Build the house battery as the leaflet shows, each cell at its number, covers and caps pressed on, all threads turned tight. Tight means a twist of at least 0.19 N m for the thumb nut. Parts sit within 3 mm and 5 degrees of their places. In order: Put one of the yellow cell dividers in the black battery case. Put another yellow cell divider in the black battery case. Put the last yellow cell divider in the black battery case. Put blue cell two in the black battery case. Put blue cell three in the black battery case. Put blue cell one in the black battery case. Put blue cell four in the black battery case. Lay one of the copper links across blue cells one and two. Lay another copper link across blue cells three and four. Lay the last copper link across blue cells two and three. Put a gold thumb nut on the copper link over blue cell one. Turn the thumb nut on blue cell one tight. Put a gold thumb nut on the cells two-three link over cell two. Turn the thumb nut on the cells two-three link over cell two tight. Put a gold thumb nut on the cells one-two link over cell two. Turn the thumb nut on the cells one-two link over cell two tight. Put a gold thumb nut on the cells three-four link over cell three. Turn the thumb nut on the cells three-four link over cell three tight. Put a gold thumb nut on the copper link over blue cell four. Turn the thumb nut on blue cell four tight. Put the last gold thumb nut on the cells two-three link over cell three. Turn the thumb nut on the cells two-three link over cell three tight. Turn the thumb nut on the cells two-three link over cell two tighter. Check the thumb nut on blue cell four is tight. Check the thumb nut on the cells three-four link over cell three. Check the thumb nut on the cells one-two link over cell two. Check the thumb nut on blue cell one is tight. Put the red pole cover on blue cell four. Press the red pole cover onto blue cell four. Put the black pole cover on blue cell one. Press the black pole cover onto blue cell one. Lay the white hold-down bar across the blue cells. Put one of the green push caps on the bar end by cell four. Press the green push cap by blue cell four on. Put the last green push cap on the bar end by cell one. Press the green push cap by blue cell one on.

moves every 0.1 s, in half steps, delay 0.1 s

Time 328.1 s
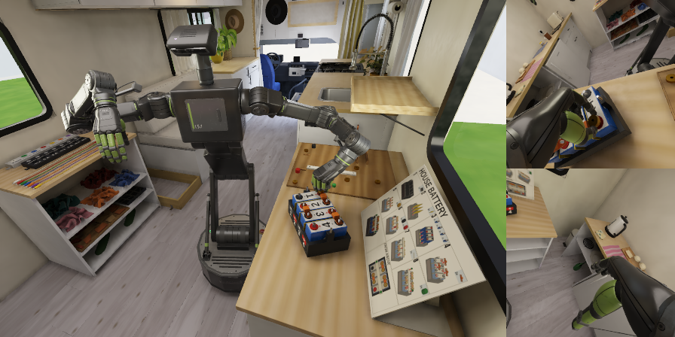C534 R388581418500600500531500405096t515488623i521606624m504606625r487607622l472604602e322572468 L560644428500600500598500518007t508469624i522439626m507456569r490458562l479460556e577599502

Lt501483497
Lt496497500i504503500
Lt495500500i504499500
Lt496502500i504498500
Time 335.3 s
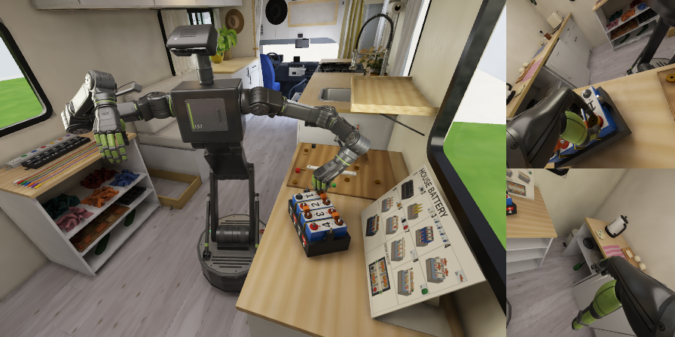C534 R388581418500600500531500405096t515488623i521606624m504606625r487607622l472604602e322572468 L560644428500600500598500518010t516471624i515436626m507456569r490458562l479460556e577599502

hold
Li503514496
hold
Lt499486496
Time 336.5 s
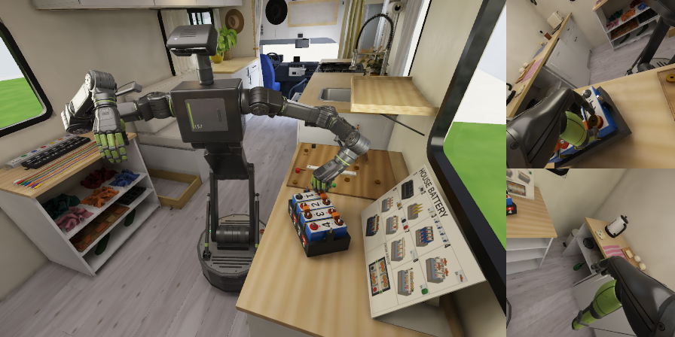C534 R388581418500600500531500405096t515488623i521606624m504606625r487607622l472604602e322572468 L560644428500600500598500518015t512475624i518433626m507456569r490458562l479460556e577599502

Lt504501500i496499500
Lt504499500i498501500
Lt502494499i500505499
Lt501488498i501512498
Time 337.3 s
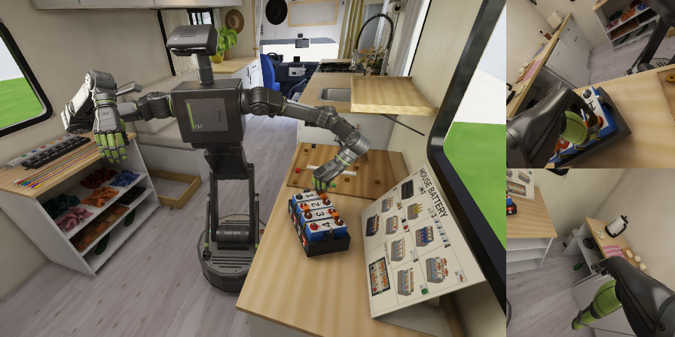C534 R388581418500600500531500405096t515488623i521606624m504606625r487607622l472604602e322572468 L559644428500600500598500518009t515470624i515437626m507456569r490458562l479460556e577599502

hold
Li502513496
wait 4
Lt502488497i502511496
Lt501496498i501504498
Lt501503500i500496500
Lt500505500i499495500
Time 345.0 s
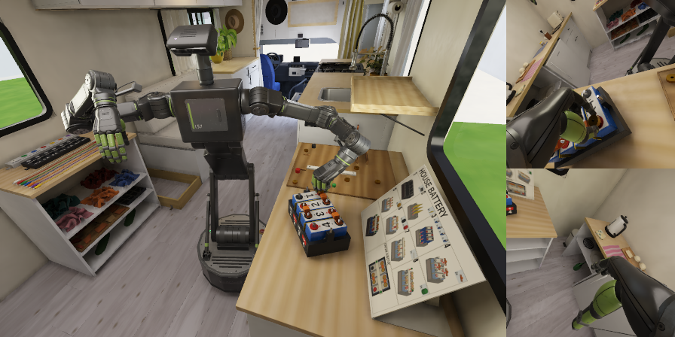C534 R388581418500600500531500405096t515488623i521606624m504606625r487607622l472604602e322572468 L560644428500600500598500518008t511469625i522438626m506455569r490459562l479459556e577599502

Lt499479496i500519494
Lt501484497i499516495
Lt498489498i499510497
Lt493496498i503501499
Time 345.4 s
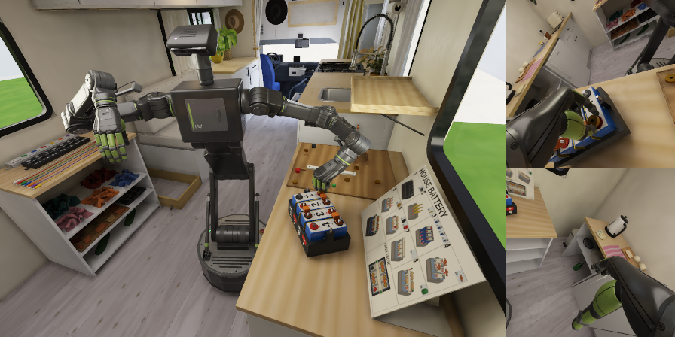C534 R388581418500600500531500405096t515488623i521606624m504606625r487607622l472604602e322572468 L560644429500600500598500518004t508468626i527442626m506455569r490459562l479459556e577599502

Lt490499499i504498500
Lt494502499i501495500
Lt503505499i495492500
Lt511507499i489492500
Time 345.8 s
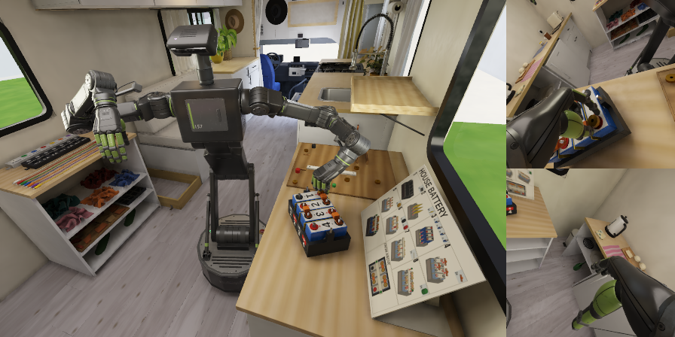C534 R388581417500600500531500405096t515488623i521606624m504606625r487607622l472604602e322572468 L559644428500600500598500518008t501469625i528438625m506455569r490459562l479459556e577599502

Lt513506499i487494500
Lt499499500i502501500
Lt500499500i501500500m500501503r500500502l500501502
Lt504501500i497499500m500501505l500502503
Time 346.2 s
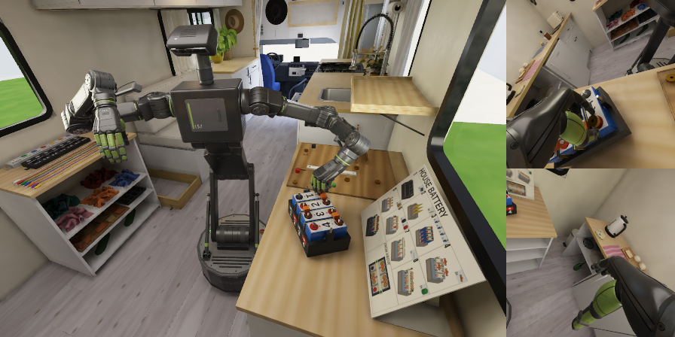C534 R388581418500600500531500405096t515488623i521606624m504606625r487607622l472604602e322572468 L559644428500600500598500518013t508472625i523434625m506455570r490459563l479460556e577599502

Lt507497500i492498500m500501505r500501503l500501503
Lt505493500i495502500
Lt502494500i498504500
Lt501500500i500505500
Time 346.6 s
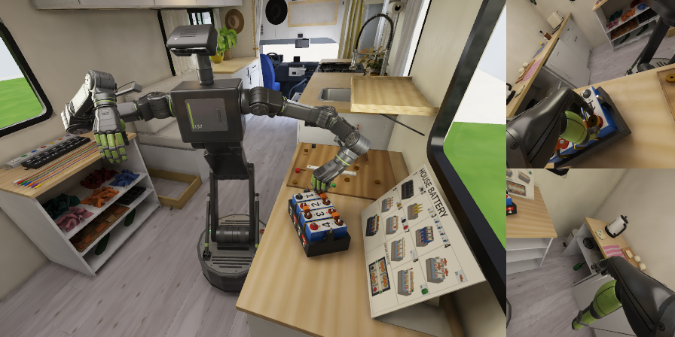C534 R388581418500600500531500405096t515488623i521606624m504606625r487607622l472604602e322572468 L560644428500600500598500518011t514471625i515434626m506456574r490460566l479461559e577599502

Lt501497499i500502499
Lt502491498i501506498m500500499
Lt502485496i501510497m500500497r500500497l500500497
Ll501500497
Lt501490498i500506499m500500497r500500497
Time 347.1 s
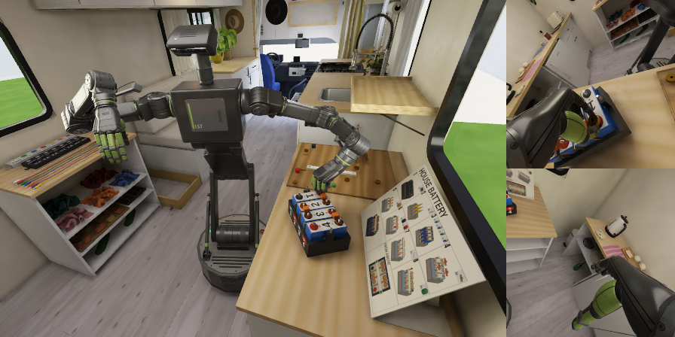C534 R388581418500600500531500405096t515488623i521606624m504606625r487607622l472604602e322572468 L560644428500600500598500517009t514470625i515436625m506456572r490460563l479461557e577599502

Lt502491498m500500497r500500497l501499498
Lm500500497l500500498
Li501506498m500500497r500500497l500500498
Lt502491498m500500497r499499498l500499498
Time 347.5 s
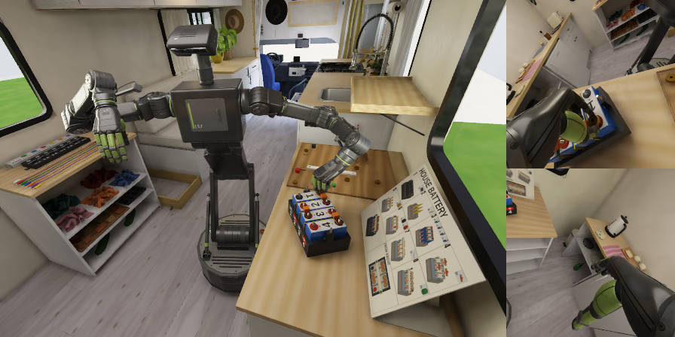C534 R388581418500600500531500405096t515488623i521606624m504606625r487607622l472604602e322572468 L560644428500600500598500517009t514470625i515435625m507456568r490460560l479460554e577599502

Lm500500497
Lr500499499l500499499
Lr500499499
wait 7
Lt501488497i501511497m500500501r500500501l500500501
Lt500502500i500498500m500500502r500500502
Lt500505500i500495500m500500503r500501503l500500502
Lm500500503l501501502
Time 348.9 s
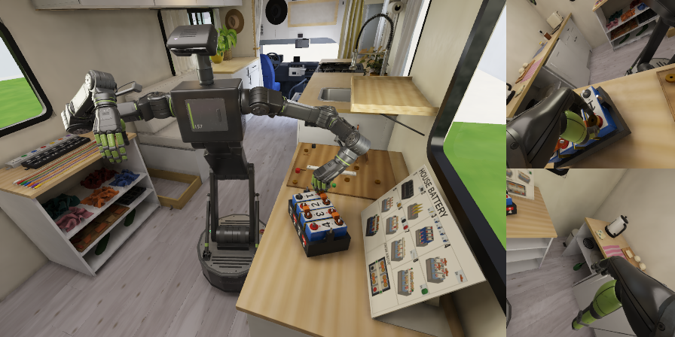C534 R388581418500600500531500405096t515488623i521606624m504606625r487607622l472604602e322572468 L560644428500600500598500517012t513472625i515434625m507456567r490459560l478459554e577599502

Lt501503500i499497500m500500503r500500502l501501502
Lr500500502
Lt502500500m500500502l500500502
Lt501495499i500505499
Lt501487498i502512498r500500501
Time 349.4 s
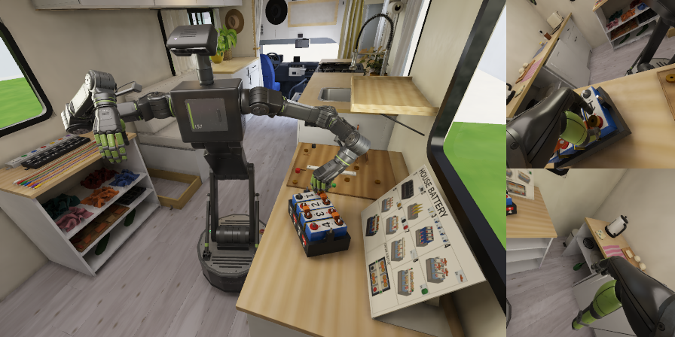C534 R388581418500600500531500405096t515488623i521606624m504606625r487607622l472604602e322572468 L559644428500600500598500518015t515474625i515431625m507456571r490459563l479460557e577599502

Lt501481496i503518496m500500501
Lt498483496i503516496r500500501
Lt497483496i502516496
Li503516495l500500501
L498498501t498482495m500499501
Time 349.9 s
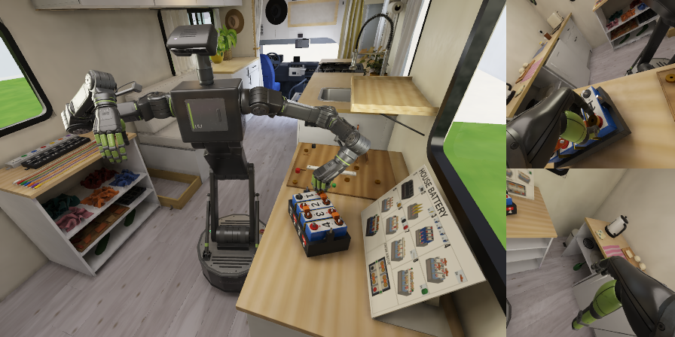C534 R388581418500600500531500405096t515488623i521606624m504606625r487607622l472604602e322572468 L560644429500600500598500518008t513470625i516437625m507456572r490459564l478460558e577599502

Lt497481495i504516494r500500501
Lt497480496i504517495
Lt498479496i504517495
Lt499479496i502517495
Li500518494
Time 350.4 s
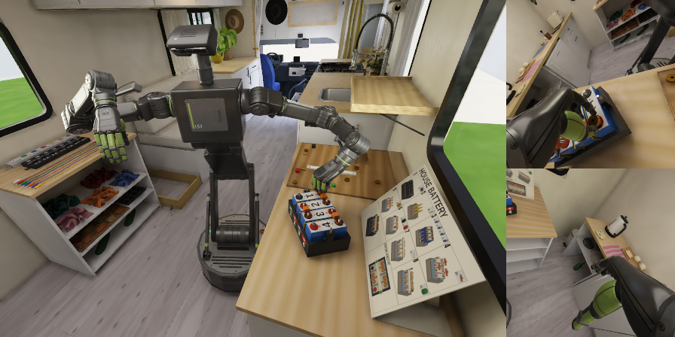C534 R388581418500600500531500405096t515488623i521606624m504606625r487607622l472604602e322572468 L560644428500600500598500518007t510468626i524438625m507456573r490459565l478460558e577599502

Lt501484498i498514496
Lt497489498i500508497
Lt491496498i503499500
Lt489499498i505496500
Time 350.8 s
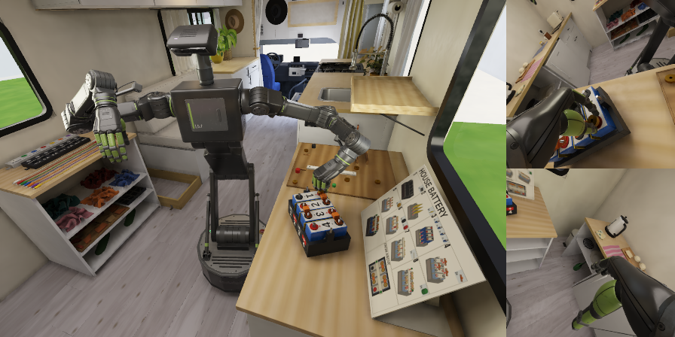C534 R388581418500600500531500405096t515488623i521606624m504606625r487607622l472604602e322572468 L560644429500600500598500518003t507467627i527443625m507456573r490459565l478460558e577599502

Lt494502498i501493500
Lt504506499i495491500
Lt511507499i488492500
Lt513506500i487494501
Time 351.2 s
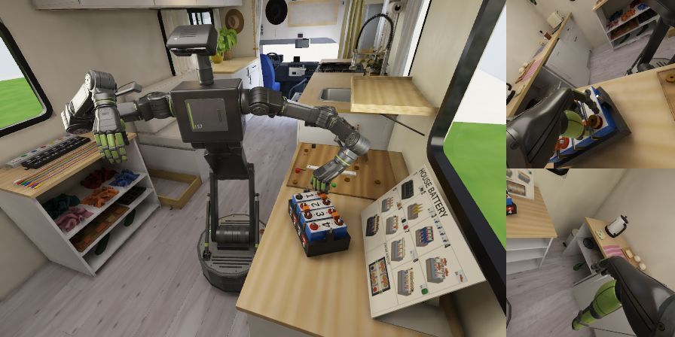C534 R388581417500600500531500405096t515488623i521606624m504606625r487607622l472604602e322572468 L559644428500600500598500518010t502470625i527435625m507456573r490459565l478460558e577599502

Lt499499500i502501500
Lt502500500i500501500m500501501r500500501l500501501
Lt505502500i497500500m499501502
Lt508505499i493498500
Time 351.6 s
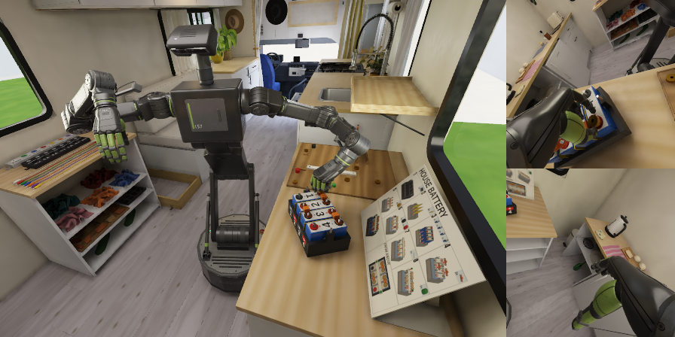C534 R388581418500600500531500405096t515488623i521606624m504606625r487607622l472604602e322572468 L560644428500600500598500518013t509472625i522432625m507456573r490459565l478461559e577599502

Lt504505500i495496500l501500500
Li498497500
Lt500502500
hold
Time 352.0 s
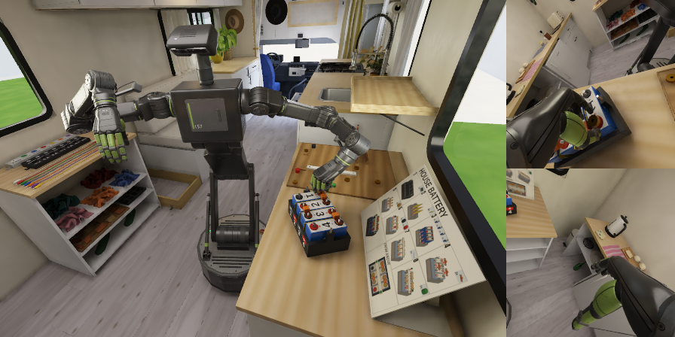C534 R388581418500600500531500405096t515488623i521606624m504606625r487607622l472604602e322572468 L560644428500600500598500518021t515478625i515428625m506457575r490459566l479461559e577599502

L498494501
L498486501
L499458503
L499430503
L499442503
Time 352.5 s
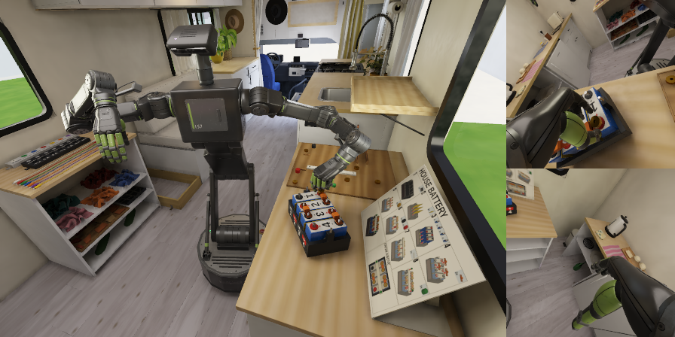C534 R388581418500600500531500405096t515488623i521606624m504606625r487607622l472604602e322572468 L560638428500600500598500518021t515478624i515428625m506457575r490459566l479461559e578598501

L499476503
L499494503
L498498501
hold
hold
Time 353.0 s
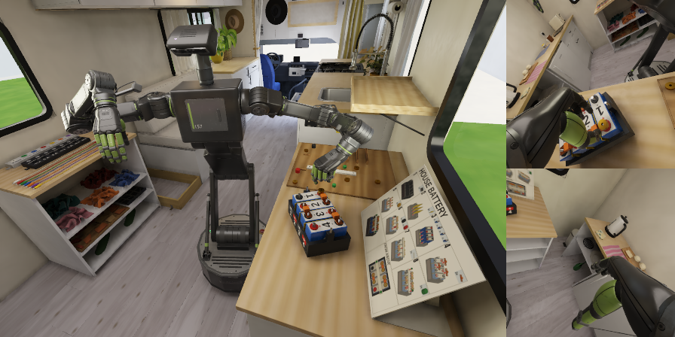C534 R388581418500600500531500405096t515488623i521606624m504606625r487607622l472604602e322572468 L559633428500600500598500518021t515478624i515428625m506457575r490459566l479461559e578597501

L491502527t500502500i499497500
L481508554
L475512577500498500500i500498500e472544570
L471514591500496500500e462542582
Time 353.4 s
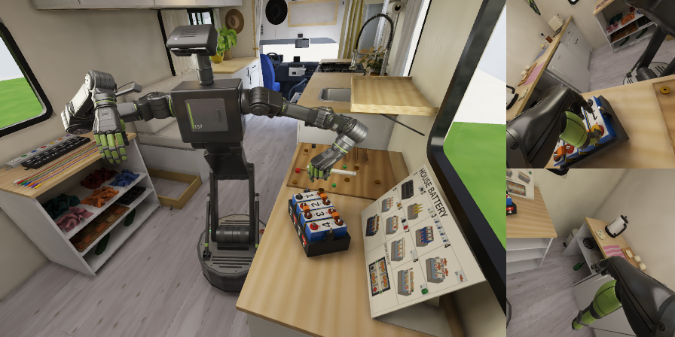C534 R388581417500600500531500405096t515488623i521606624m504606625r487607622l472604602e322572468 L557634436500600500598500518024t515480624i515426625m506457575r490459566l479461559e576601506

L471516596e455540587
L468516594500498500500
L468516594502498499500
L468516594502496499500
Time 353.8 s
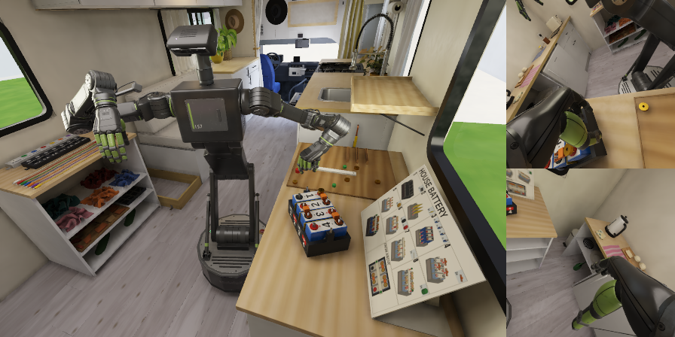C534 R388581418500600500531500405096t515488623i521606624m504606625r487607622l472604602e322572468 L550638459500600500598500521024t515480624i515426625m506457575r490459566l479461559e562612529

L470520592
L472528587
L478550568500498500500
L485570546
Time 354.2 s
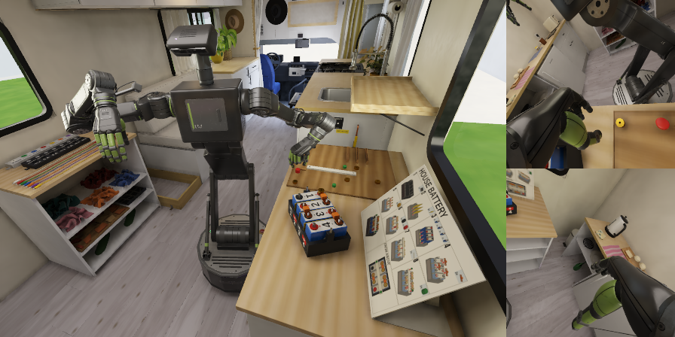C534 R388581418500600500531500405096t515488623i521606624m504606625r487607622l472604602e322572468 L543646477501600499597499523024t515480624i515426625m506457575r490459566l479461559e545615546

L493572522
L498560505
L499534498
L501510497
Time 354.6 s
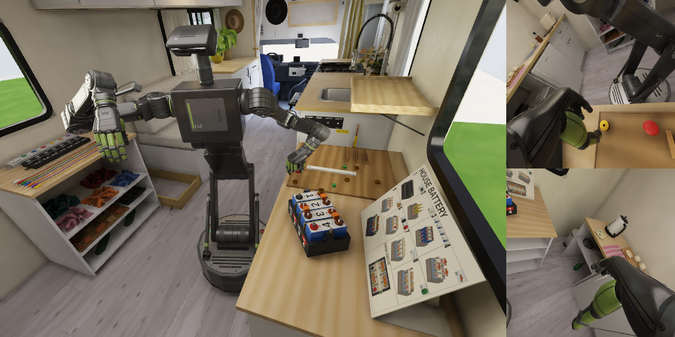C534 R388581418500600500531500405096t515488623i521606624m504606625r487607622l472604602e322572468 L542658481501600500597499523024t515480624i515426625m506457575r490459566l479461559e539618549

hold
L500498500
hold
hold
L501500497
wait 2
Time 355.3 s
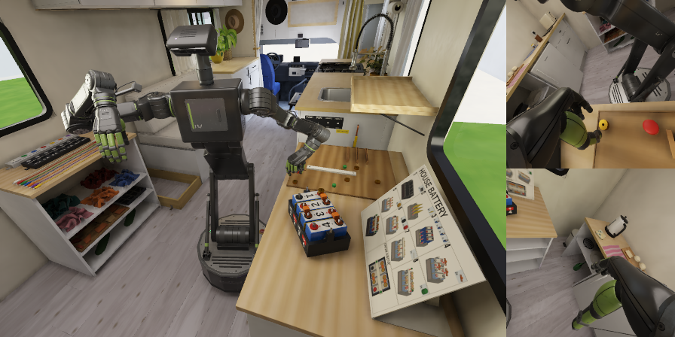C534 R388581418500600500531500405096t515488623i521606624m504606625r487607622l472604602e322572468 L542659480501600500597499523024t515480624i515426625m506457575r490459566l479461559e539618549

hold
L502528499503500501500
L502554499
L502552499
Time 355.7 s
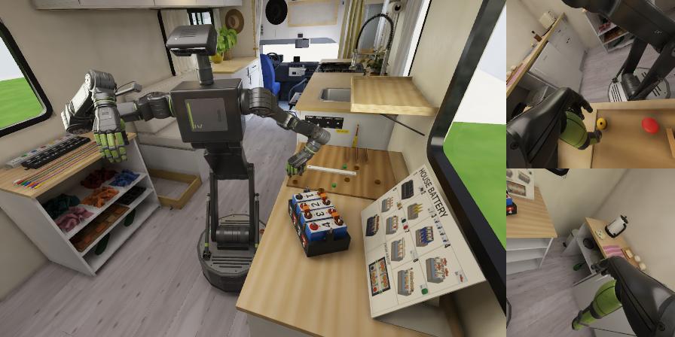C534 R388581418500600500531500405096t515488623i521606624m504606625r487607622l472604602e322572468 L543663480500600501597500523024t515480624i515426625m506457575r490459566l479461559e539619548

L500538500
L500524500
L500510500
hold
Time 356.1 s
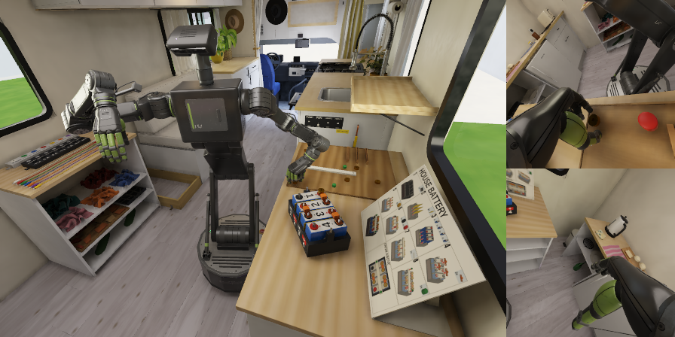C534 R388581418500600500531500405096t515488623i521606624m504606625r487607622l472604602e322572468 L543671481500600501597499523024t515480624i515426625m506457575r490459566l479461559e537621547

L500500500
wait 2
Lt501494500i500505500
hold
Lt500495500i499505500
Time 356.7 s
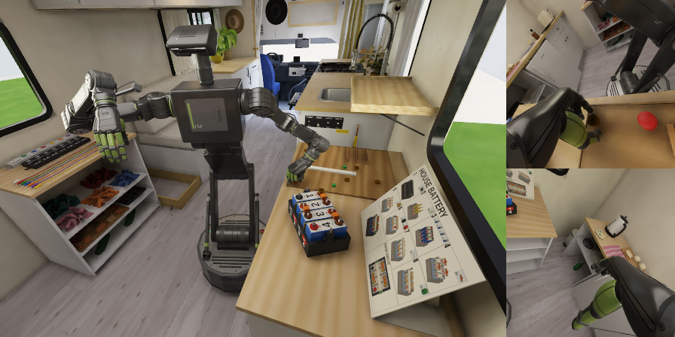C534 R388581418500600500531500405096t515488623i521606624m504606625r487607622l472604602e322572468 L543671481500600501597499523018t515476624i515429626m506457575r490459566l479461559e537621547

Lt500496500i500505500
Lt500496500i500505500
Lt500496500i500506500
Lt500496500i500506500
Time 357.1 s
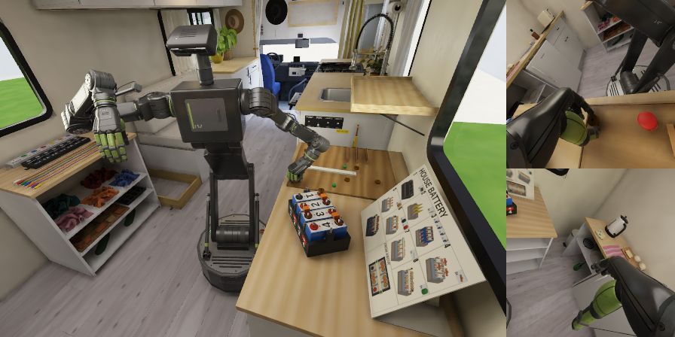C534 R388581418500600500531500405096t515488623i521606624m504606625r487607622l472604602e322572468 L543671481500600501597499523011t515471624i515434626m506457574r490459566l479461559e537621547

Lt500496500i500506500
Lt500497499i500505499m500500499
Lt500491497i501509497m500500497r500500498l500500498
Lt501485495i502514495r500500497
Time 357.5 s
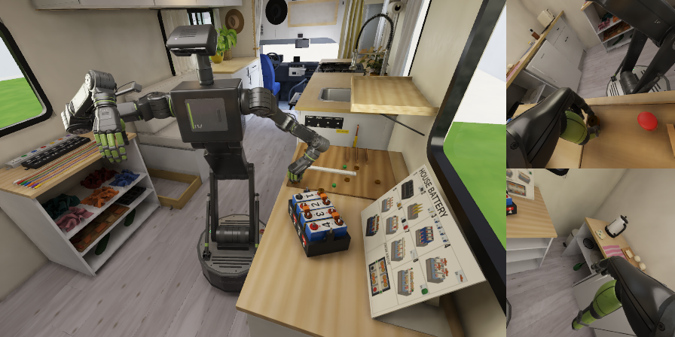C534 R388581418500600500531500405096t515488623i521606624m504606625r487607622l472604602e322572468 L543671481500600501597499523009t515471624i515437626m506457573r490459565l479461559e537621547

Lm500500497l501500497
Lt501484496i502514496m500500497r500500497
Li502514495m500500497r500500497l501500498
Lm500500497l500500498
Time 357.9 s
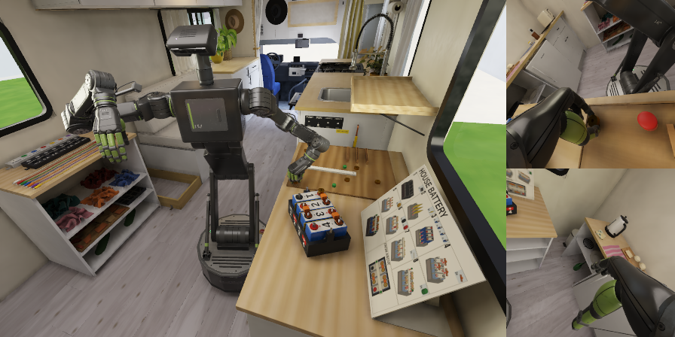C534 R388581418500600500531500405096t515488623i521606624m504606625r487607622l472604602e322572468 L543671481500600501597499523008t515470624i515437626m506456570r490460562l479461556e537621547

Lm500500497r500500497l500500498
hold
L499494498t501485496m500500497r500499497l500499498
L499470498
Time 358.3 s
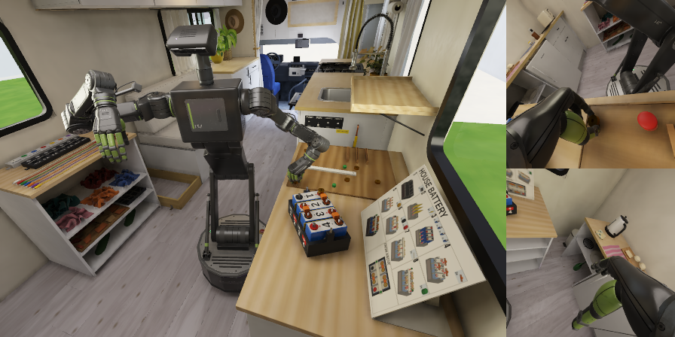C534 R388581418500600500531500405096t515488623i521606624m504606625r487607622l472604602e322572468 L543671481500600501597500523008t515470624i515437625m506456567r491460559l479461554e537621547

L500444500m500500497r499499498l500499498
L500418500
L500400500
L500394500t502485495m500499499r500499499l500499499
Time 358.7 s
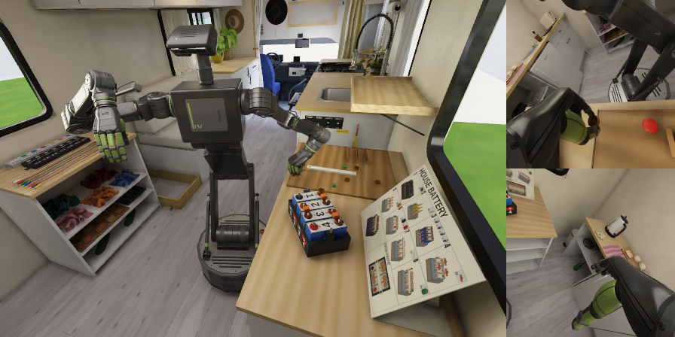C534 R388581418500600500531500405096t515488623i521606624m504606625r487607622l472604602e322572468 L543657480500600501597499523008t515470625i515437625m506456564r490459557l479459552e539618548

L499394496
L499398485
L499408468
L496440437500502500500
